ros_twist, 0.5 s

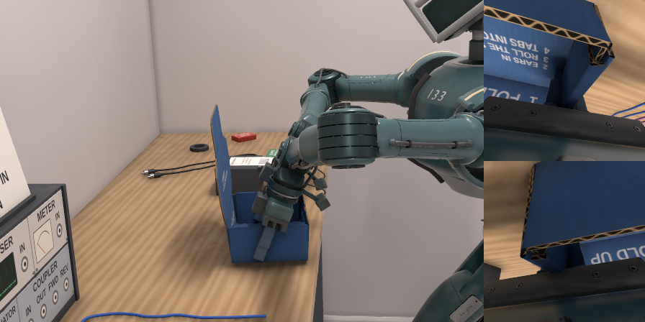R 468 -130 23, 51 2 -86, -1 100 2, 13. L 465 100 29, 38 2 -93, -2 100 1, 10. Base. Camera 426 1420 595, 5 -96 -28, -100 -4 -5

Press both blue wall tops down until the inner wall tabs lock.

right_twist: {linear: {x: -0.001, y: 0.001, z: 0.045}, angular: {x: 0.01, y: 0.00, z: 0.01}}
right_gripper: {position: 0.018}
left_twist: {linear: {x: -0.002, y: 0.001, z: -0.015}, angular: {x: 0.02, y: -0.25, z: 0.01}}
left_gripper: {position: 0.007}
cmd_vel: {linear: {x: 0.000, y: 0.000}, angular: {z: 0.000}}
